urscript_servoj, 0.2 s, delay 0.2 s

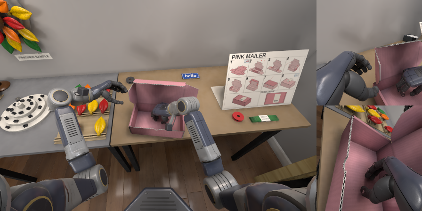R joints -4 20 -15 89 27 -76 -41, 484 -9 818, 7 -1 -100, 50 87 3, 24, tips 19 30 123, 23 69 125, 6 69 126, -10 40 67, -21 39 60. L joints 12 23 13 96 55 -89 -11, 519 165 967, 5 -70 -72, -95 19 -25, 45, tips 15 -18 124, 21 -78 125, 4 -79 125, -13 -80 122, -28 -81 109. Torso joints 578. Base. Head 0 52. Camera 104 2 1432, 62 0 -79, 0 -100 0
servoj([-0.0746, 0.3452, -0.2563, 1.5540, 0.4716, -1.3259, -0.7129]) # right
rq_move(192) # right
set_thumb([0.019, 0.030, 0.123]) # right
set_index([0.023, 0.069, 0.125]) # right
set_middle([0.006, 0.069, 0.126]) # right
set_ring([-0.010, 0.040, 0.067]) # right
set_little([-0.021, 0.039, 0.060]) # right
servoj([0.2017, 0.4071, 0.2240, 1.6791, 0.9534, -1.5517, -0.1972]) # left
rq_move(134) # left
set_thumb([0.015, -0.018, 0.124]) # left
set_index([0.021, -0.078, 0.125]) # left
set_middle([0.004, -0.079, 0.125]) # left
set_ring([-0.013, -0.080, 0.122]) # left
set_little([-0.028, -0.081, 0.109]) # left
set_torso([0.578])
set_base([0.000, 0.000, 0.0000])
set_head([0.0010, 0.9091])

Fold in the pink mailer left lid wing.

servoj([-0.0733, 0.3320, -0.2591, 1.5256, 0.4542, -1.3097, -0.7271]) # right
rq_move(160) # right
set_thumb([0.011, 0.018, 0.125]) # right
set_index([0.024, 0.069, 0.126]) # right
set_middle([0.006, 0.070, 0.126]) # right
servoj([0.1464, 0.3626, 0.1997, 1.7414, 0.9331, -1.4954, -0.1476]) # left
rq_move(123) # left
set_thumb([0.015, -0.014, 0.125]) # left
set_index([0.021, -0.079, 0.126]) # left
set_middle([0.004, -0.080, 0.125]) # left
set_ring([-0.013, -0.079, 0.122]) # left
set_torso([0.577])
set_base([0.000, 0.000, -0.0006])
